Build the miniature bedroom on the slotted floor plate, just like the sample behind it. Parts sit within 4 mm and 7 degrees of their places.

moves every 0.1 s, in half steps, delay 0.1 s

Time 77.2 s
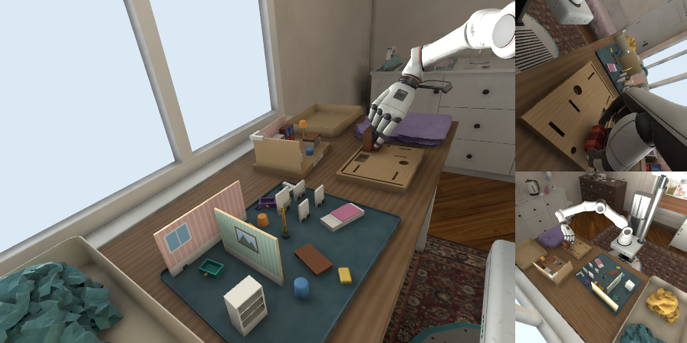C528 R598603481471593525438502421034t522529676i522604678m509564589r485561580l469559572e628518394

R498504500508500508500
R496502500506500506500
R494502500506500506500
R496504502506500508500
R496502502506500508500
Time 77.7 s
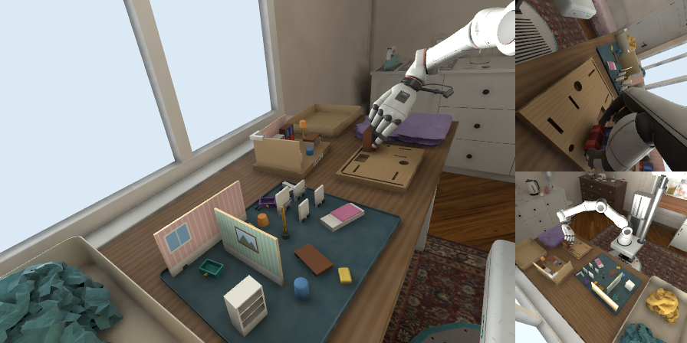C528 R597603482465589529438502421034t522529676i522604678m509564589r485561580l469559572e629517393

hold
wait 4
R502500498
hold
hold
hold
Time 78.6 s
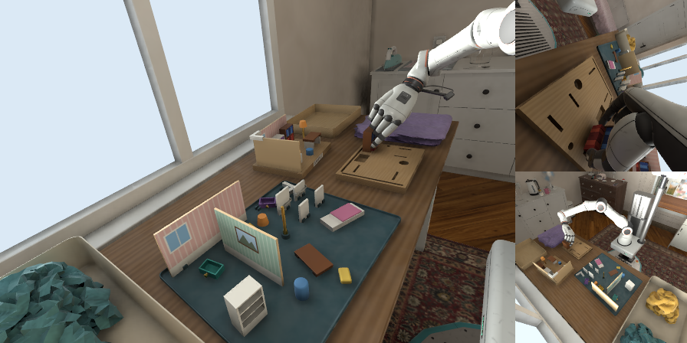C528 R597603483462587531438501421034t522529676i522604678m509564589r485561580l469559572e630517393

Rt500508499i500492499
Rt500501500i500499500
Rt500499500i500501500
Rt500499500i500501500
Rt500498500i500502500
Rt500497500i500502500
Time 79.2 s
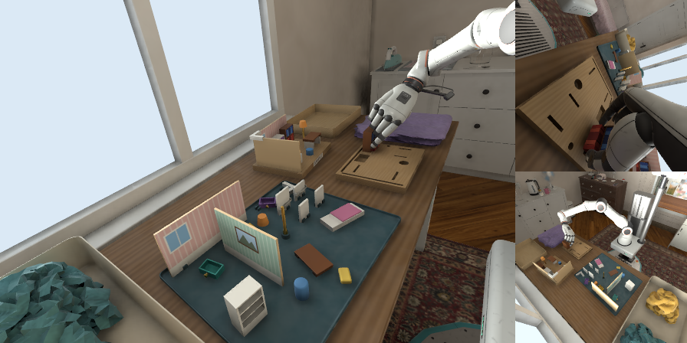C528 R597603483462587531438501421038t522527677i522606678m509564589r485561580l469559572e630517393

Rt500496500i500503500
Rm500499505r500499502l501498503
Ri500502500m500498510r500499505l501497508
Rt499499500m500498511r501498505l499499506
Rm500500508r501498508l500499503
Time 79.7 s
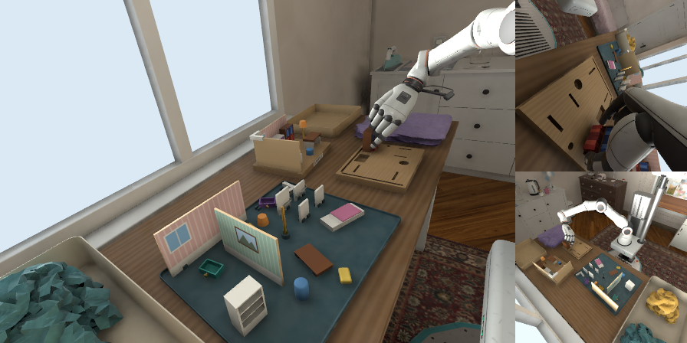C528 R597603483462587531438501421042t522523677i522610678m509562597r486560584l469556577e630517393

Rm500500506r500498507l501500502
R504500494r499499507l501500502
R512500486r499500503l501500502
R513502476498500500500r500500502l500500502
R499508468l500500502
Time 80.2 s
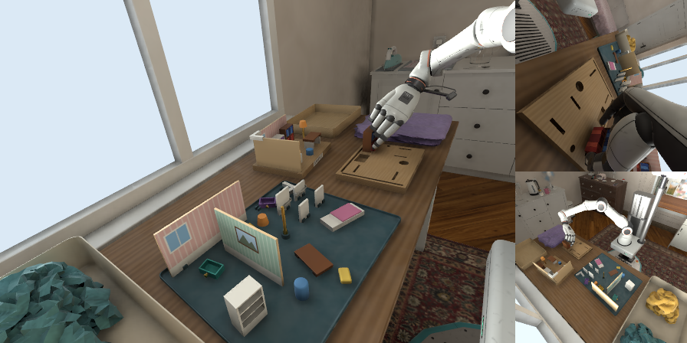C528 R598603481463587531438501421043t521522677i522610678m509562605r486557593l470556581e631516392

R485514462498500498500l500500502
R477512463496498498500l501500502
R477510471
R481508481l501499501
R484506489498500500500
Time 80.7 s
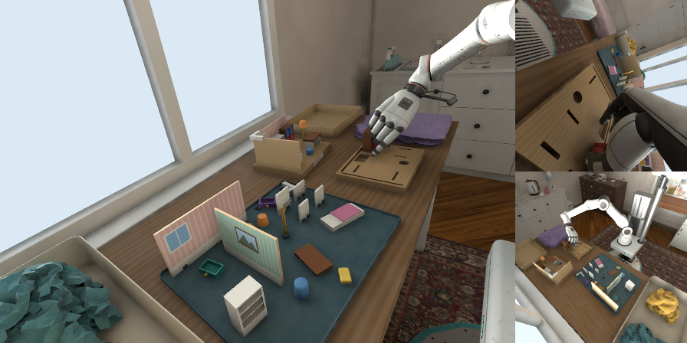C528 R594606473463588529439500421043t521522677i522610678m509562605r486557594l470556584e629511388

R488504498
R492502504
R494500504
R494500504
R492500504
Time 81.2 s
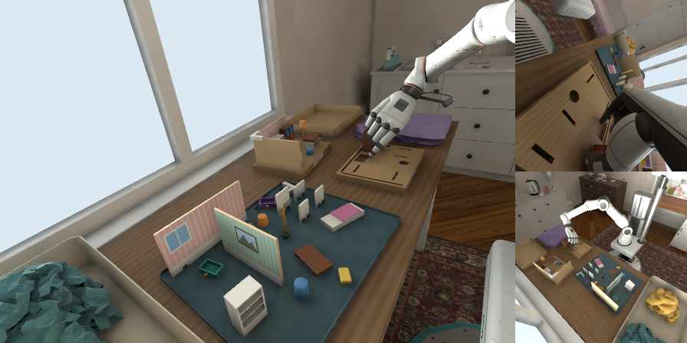C528 R591607473463589528439500421043t521522677i522610678m509562605r486557594l470555584e628511388

R494502504
R496502502
R498500500
hold
R502498496
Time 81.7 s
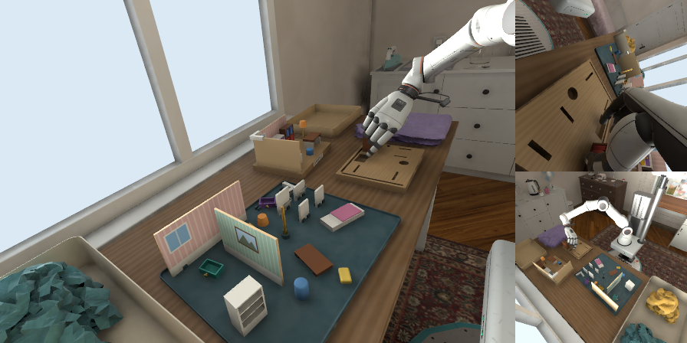C528 R590607474463589528439500421043t522522677i522610678m509562605r486557594l470555584e627512389

R508494492
R512492488
R514492486
R510494488
hold
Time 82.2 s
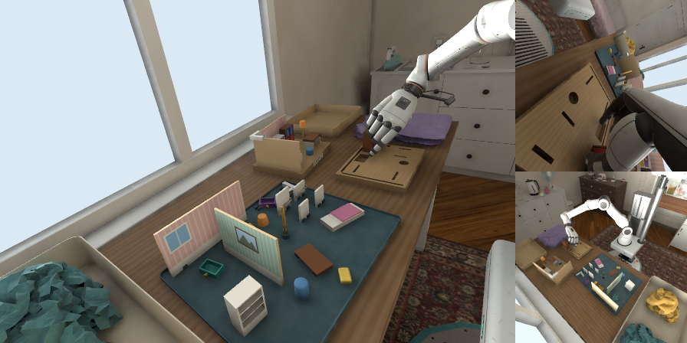C528 R593605472463589528439500421043t521522677i522610678m509562605r486557594l470555584e628510387

R500500496
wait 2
Rt500499500i500502500m500500501
Rt500491502i502512502m499501517
Rt500478502i506525502m498513545
Rt500469499i509527500m498553564
Rt500474497i509522497m501582550
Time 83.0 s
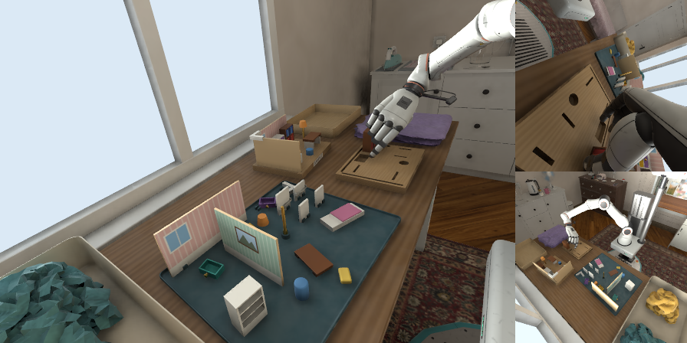C528 R593605472463589528439500421062t521511679i524625680m508563628r486557594l470555584e628510387

Rt500485497i506513497m502558523
Rm502532501
Rm501513499
hold
R500490498t500505501i500492501m500490500
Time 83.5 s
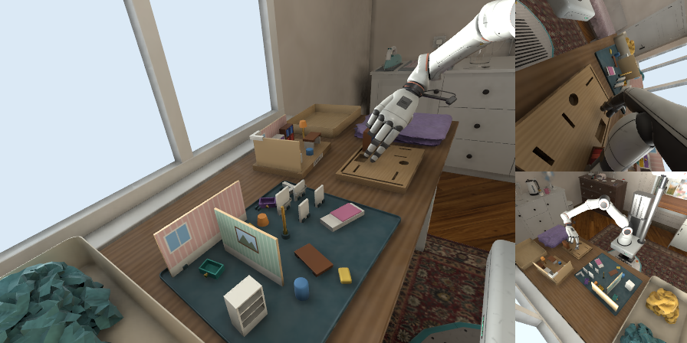C528 R593605472463589528439500421136t521485675i534649677m509646678r486557594l470555584e628510387

R500470498t500511501i500486501m500488500
R500446500t500513501i500487500m500489500
R500426500t500512500i500489500m500490500
R500414500t500512500i500488500m500488500
R498406498t500512500i500488500m500488500
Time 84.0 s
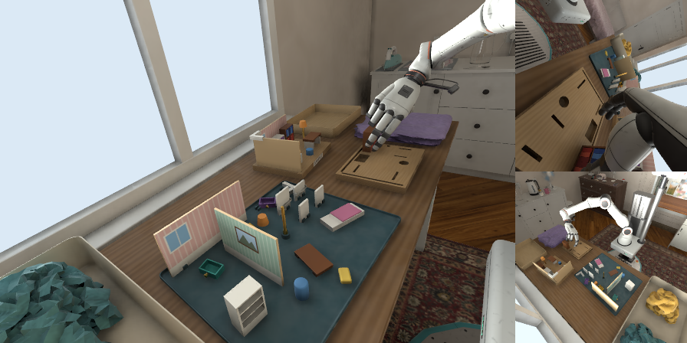C528 R593594472463589528439500421112t521499677i533632678m509633678r486557594l470555584e628507384

R498404498t500512500i500489500m500488500
R498410500t500511500i500488500m500488500
R498426500t500510500i500488500m500488500
R498444498t500510500i500488500m500488500
R500468498t500510500i500488500m500488500
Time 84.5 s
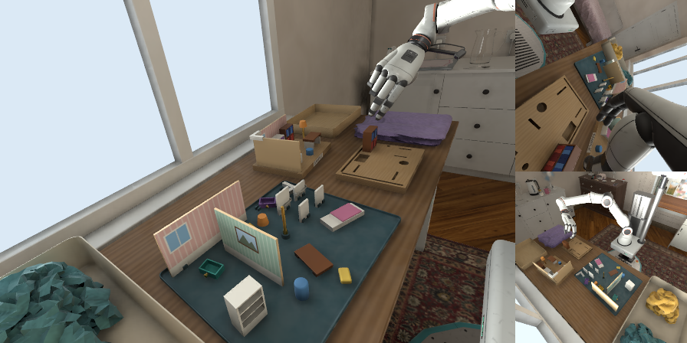C528 R593569472463589528439500421073t521518677i533611678m509612678r486557594l470555584e628504380

R500488498t500510500i500488500m500488500
Rt500510500i500487500m500488500
Rt500510500i500487500m500488500
Rt500511500i500494500m500490500
Rt500511500i500495500m500495500
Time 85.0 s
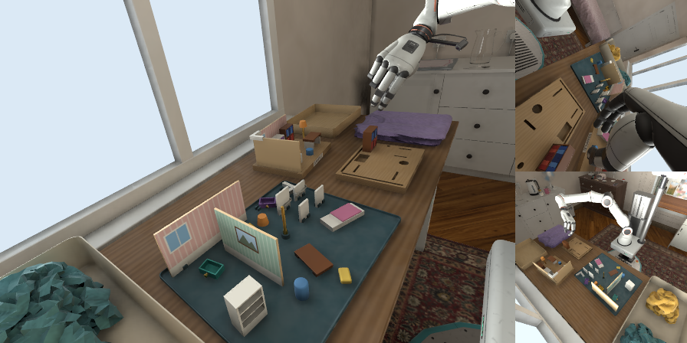C528 R593564472463589528439500421037t521534677i534591678m509592678r486557594l470555584e628504380

Rt500500499m500499500
Rt500503499i500495499m500496499r500500499l500500499
Rt500503500i500499500m500499500r500499500l500500501
Rt500504501i500501500r500500501l500500501
Rt500504500r500500501
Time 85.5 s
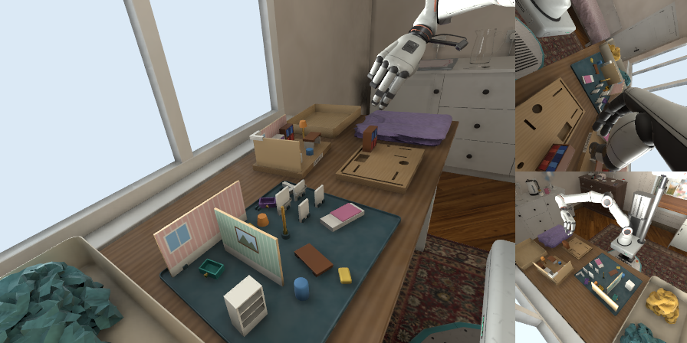C528 R593564472463589528439500421021t522543676i534584678m509585678r486557593l470555584e628504380

R494502498506494500500t500503499i500499499m500498499r500500499l500500499
R486502498514484500500t500502500i500501500m500501500r500500499l500500499
R478502497520478499500i500501500m500501500
R476504497524476499500l501500500
R472504495526472501500
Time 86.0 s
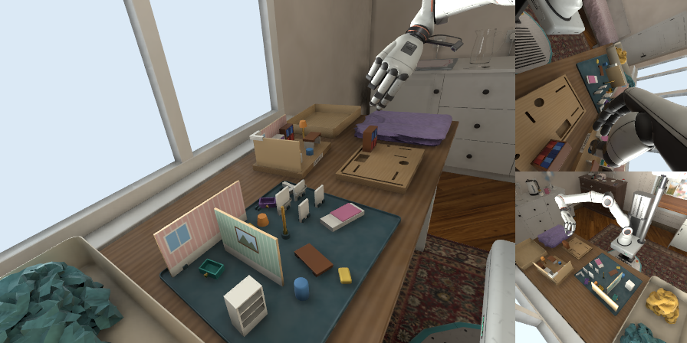C528 R590565472460586532447507416019t522547677i533586678m509586678r486557593l469555584e626503379

R472502495526472501500
R470500495528470499500
R468498495528468499500
R466500493528464499500
R466500493530464501500
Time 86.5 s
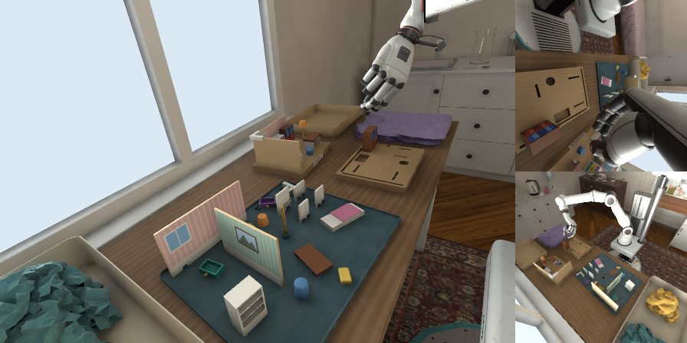C528 R582564472450576541472530409019t522547677i534586678m509587678r486557593l470555584e623499374

R464500491530462501500
R464498489530462499500
R462498487532460499500
R460496485532458499500
R461496483532456499500
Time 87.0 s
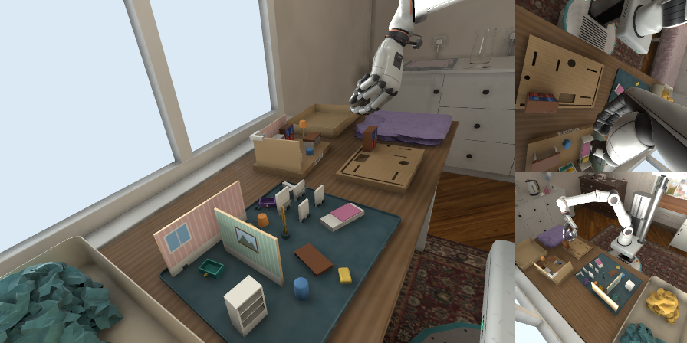C528 R571563470434564540505556417019t522547677i534586678m509587678r486557593l470555584e620496368

R459496481532454499500
R461496481530456499500
R459494479532454499500
R461494475532452497500
R461494471532452497500
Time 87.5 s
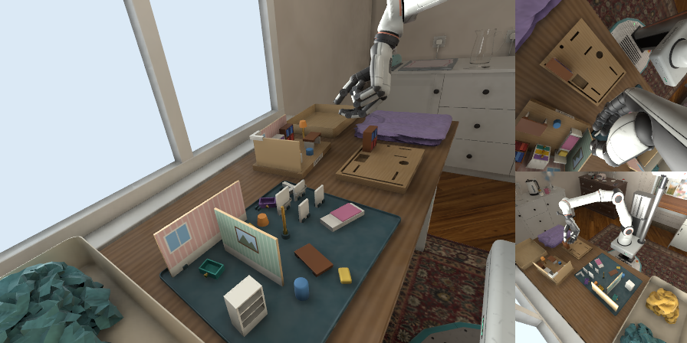C528 R559561465420554525535577448019t522547677i534586678m509587678r486557593l470555584e617493361

R461496471530452497500
R461496469532450497500
R461498467532450497500
R465498465532450497500
R467498463530448495500
